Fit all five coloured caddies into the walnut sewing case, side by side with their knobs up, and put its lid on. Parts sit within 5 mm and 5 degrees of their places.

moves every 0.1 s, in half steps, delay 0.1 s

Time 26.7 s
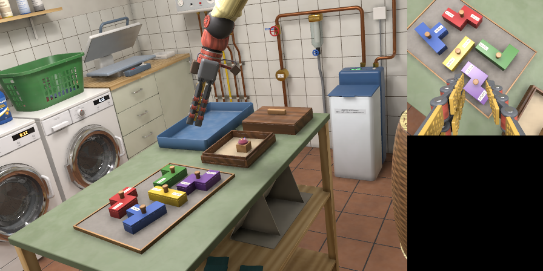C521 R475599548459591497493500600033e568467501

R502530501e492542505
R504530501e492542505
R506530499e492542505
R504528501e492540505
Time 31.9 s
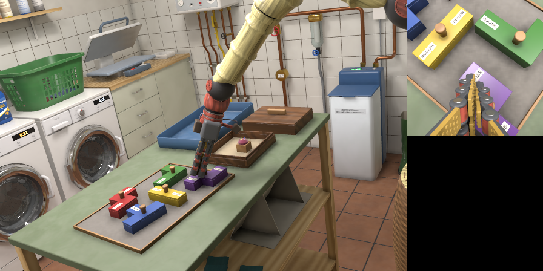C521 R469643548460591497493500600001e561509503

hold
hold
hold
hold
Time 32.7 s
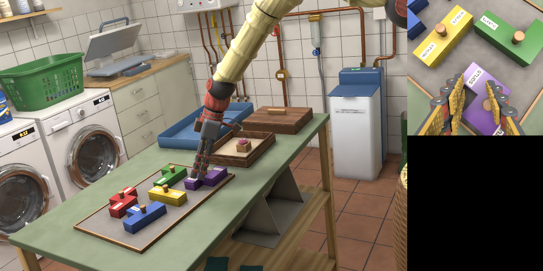C521 R470641548459591497493500600034e562507503

R528444501
R521454501
R514474500
R507488500
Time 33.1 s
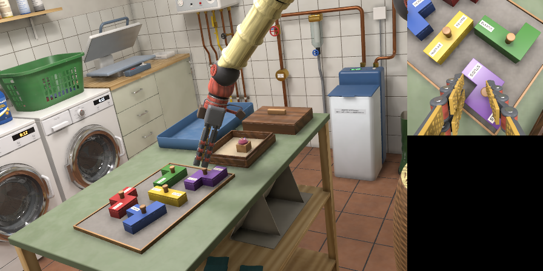C521 R474631548459591498493500600034e568501500

hold
hold
R515498510500502500500
R525500521500504500500
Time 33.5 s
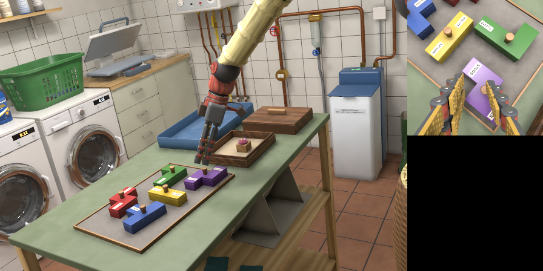C521 R475630548459591497493500600034e568500500

R530502527499504502500
R528502523499504502500
R517500514500504500500
hold
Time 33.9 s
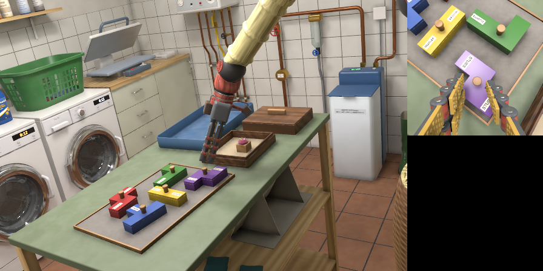C521 R479631552459591498496500600034e571500502

hold
hold
R504496501
R500504500
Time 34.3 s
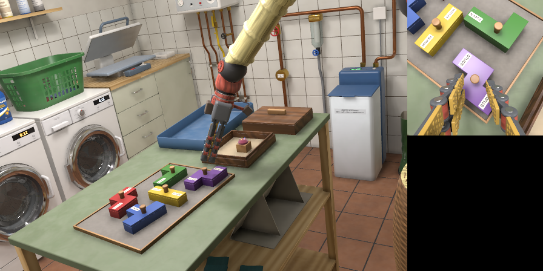C521 R480631553459591499497500600034e571500502

R493520500
R485536497
R481544500
R483540501
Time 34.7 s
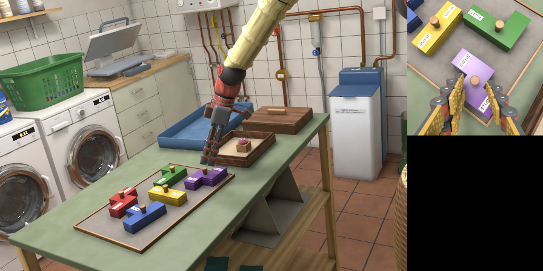C521 R478635553460591499497500600034e568503503

R489530498
R494514498
R501504498
R503500499502500501466
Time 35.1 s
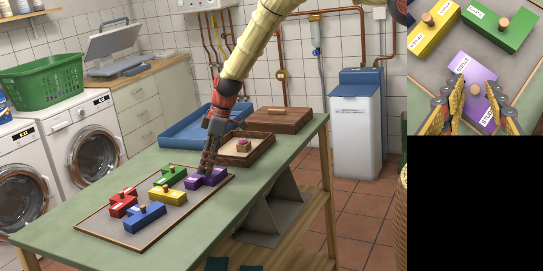C521 R475642553460591499497500600034e565507505

hold
hold
hold
hold
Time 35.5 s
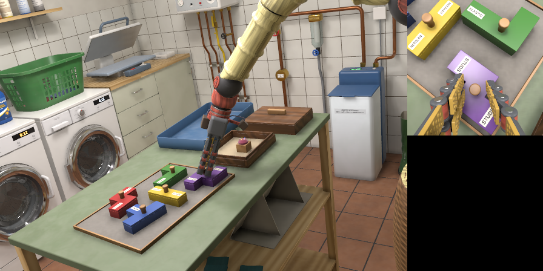C521 R475642553459591499497500600033e565508505

hold
hold
hold
hold
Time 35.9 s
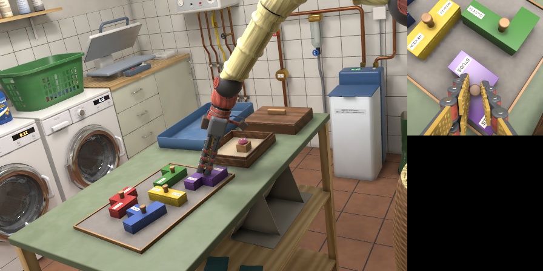C521 R475642553459591499497500600016e564508505

R504498501
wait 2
R504478501
R504454501
R506420506
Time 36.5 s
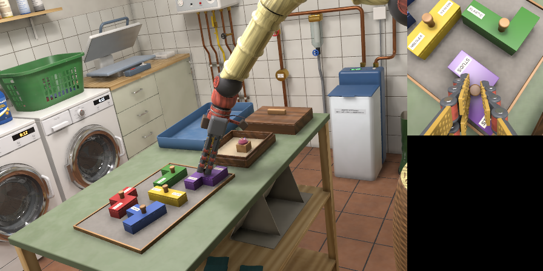C521 R475641553459591499497500600016e565507505

R512404510
R522412524500506500500
R529434536498516499500
R528464535497528501500
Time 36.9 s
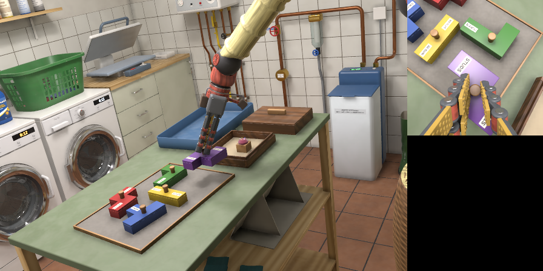C521 R478625556459591501500499600016e571499501

R520478528499534502500
R517488521500538500500
R517486521501540498500
R519488522500540500500
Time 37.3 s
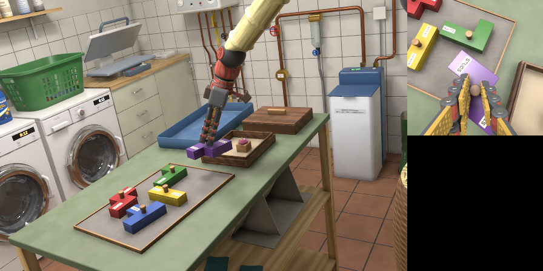C521 R481621562460591509523500597016e574495500

R521488526502540501500
R525490528500540500500
R525492528500540500500
R526494529500540500500
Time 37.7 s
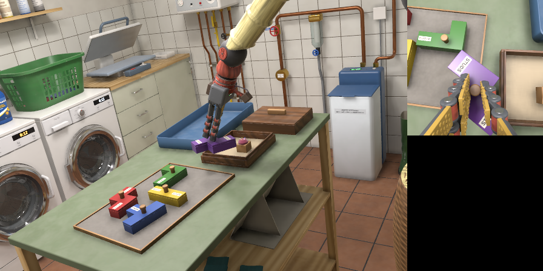C521 R485619567464591520549500587016e575493499

R525496531501540498500
R527494532501540498500
R525496531500540500500
R526498529502540501500
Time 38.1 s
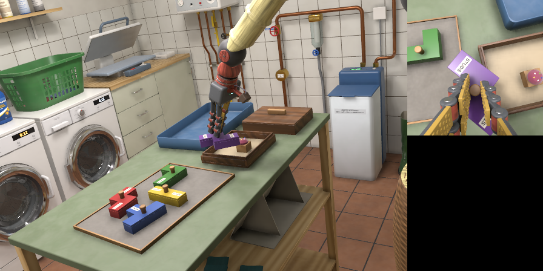C521 R490619573472591529571499571016e575493498

R524498525502540501500
R522498524500540500500
R519498522500540500500
R518500519500540500500
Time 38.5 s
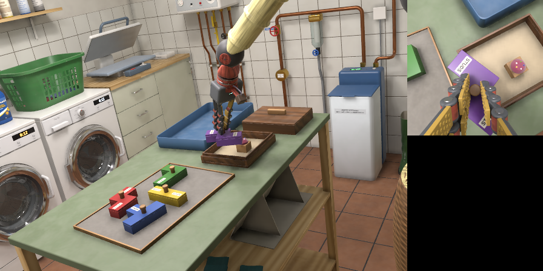C521 R494620578480591536587500549016e574494499

R518502516501540498500
R518500516501540498500
R518502519500538500500
R526512529500528500500
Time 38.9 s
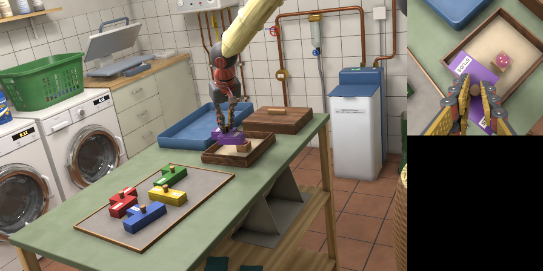C521 R497621582492591540597499523016e571497500

R536524540500516500500
R530534534
R517532521
R507520504502500501500
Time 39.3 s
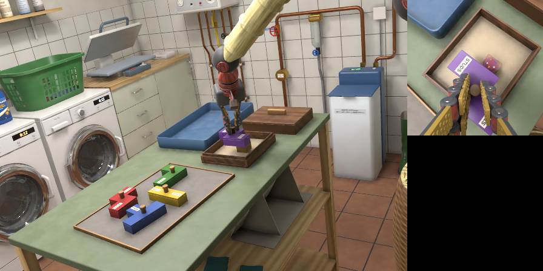C521 R502626589496592540599499513016e570500504

R503506499
hold
hold
hold
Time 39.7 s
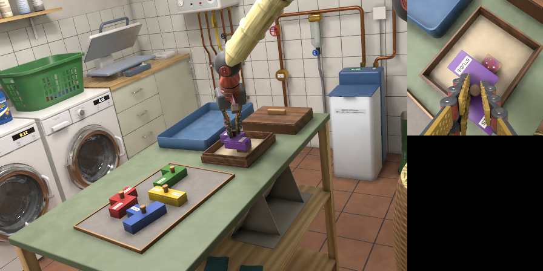C521 R502628589496591541599499513016e570502505

R496502502
R490508505500498500500
R492516505
R499518502
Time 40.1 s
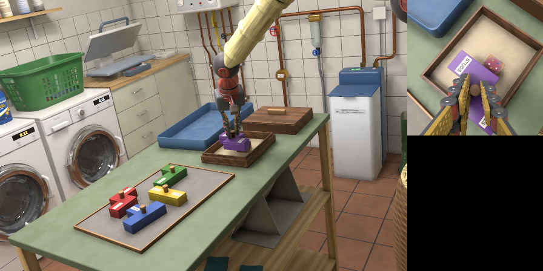C521 R501630590496591541599499514016e569503506

R503518499
R503512499
R503512499
R503512499
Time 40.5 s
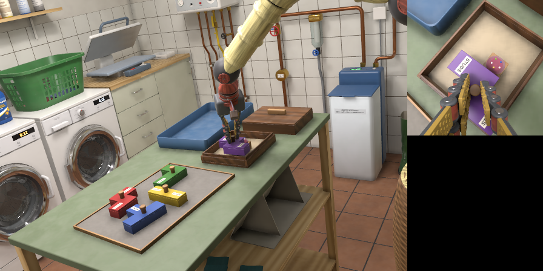C521 R500634590495591541599499514016e567505507

R503508499
hold
hold
hold
R506512499
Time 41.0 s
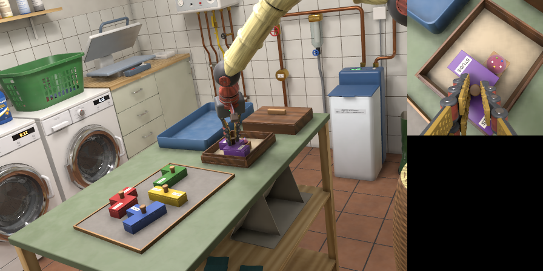C521 R500636590495591541599499514016e567507507

R506526499
R506532499
R503520499500500500511
R503508499
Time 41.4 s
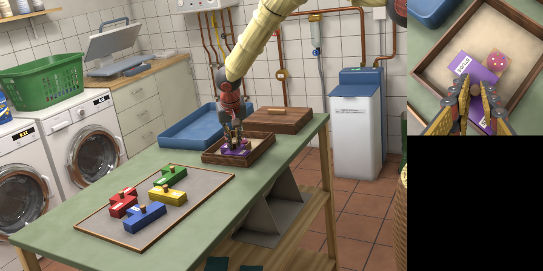C521 R501641590496591541599499514016e566509508

hold
hold
hold
hold
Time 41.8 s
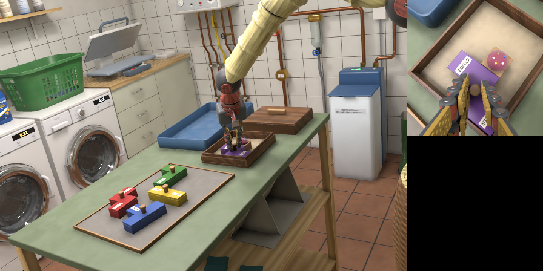C521 R501642590496591541599499514020e565510509

hold
hold
hold
hold
R504482491
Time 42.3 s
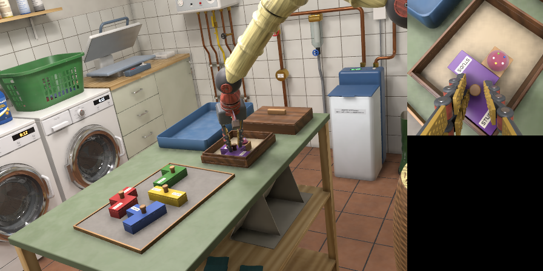C521 R501642589496591541599499514026e565510509

R503462481
R497438465
R488428452500500500507
R473438442500494500500
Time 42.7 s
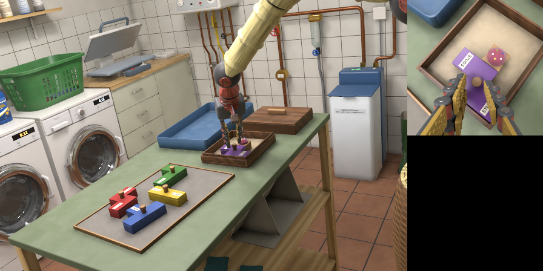C521 R500634585495591541599499514027e567505505

R461456439500488500500
R463476450498478499500
R469484463497468501500
R476490470499462502500
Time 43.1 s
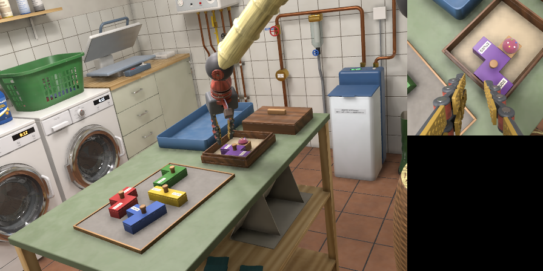C521 R493626574491591540597498524031e568499498

R476490468499462502500
R471490464500462500500
R467492462500462500500
R464496460500462500500
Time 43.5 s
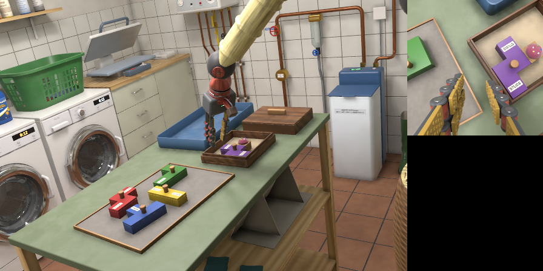C521 R487625567481591536587499549034e569497495

R461494458499462502500
R458494454499462502500
R458496454499462502500
R458498454499462502500
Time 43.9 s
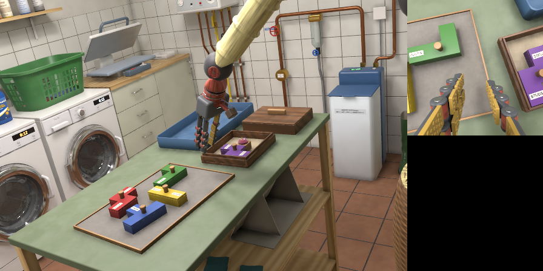C521 R478625558472591530571499570034e568496493

R458498454499462502500
R459496457499462502500
R464496460499460502500
R468498465499460502500
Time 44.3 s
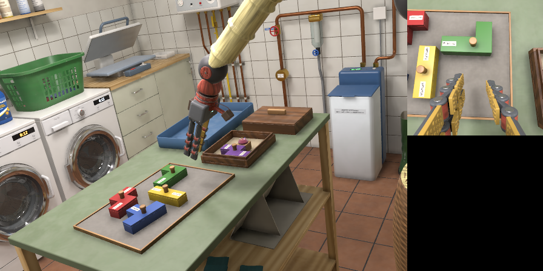C521 R469625550465591521551500586034e566496492

R473500468500462500500
R475498472500462500500
R477498473499462502500
R477500473499462502500
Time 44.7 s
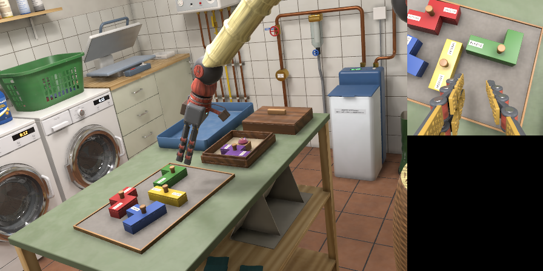C521 R463625543461591511526499597034e564498492

R474502471501464503500
R459508461501476503500
R448516452
R452522459
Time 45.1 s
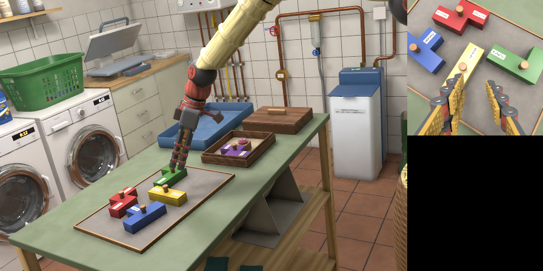C521 R456627536458591503506500600034e561501493

R468522476500500500500
R487512494
hold
hold
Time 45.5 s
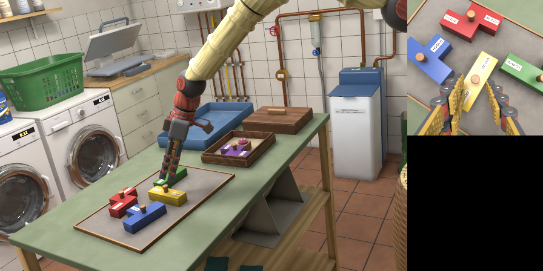C521 R450632532459591503506500600034e555506491

hold
hold
hold
hold
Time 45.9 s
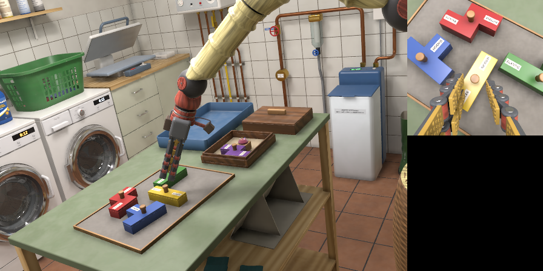C521 R450631532458591503506500600034e555506491

R503496499
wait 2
R496512499
R488528500
R486542500
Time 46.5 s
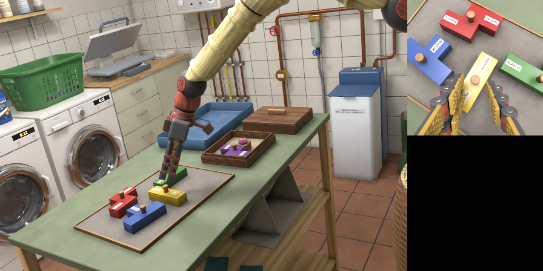C521 R449633532458591503506500600034e555506491

R483542501
R487534501
R493522500
R497506501
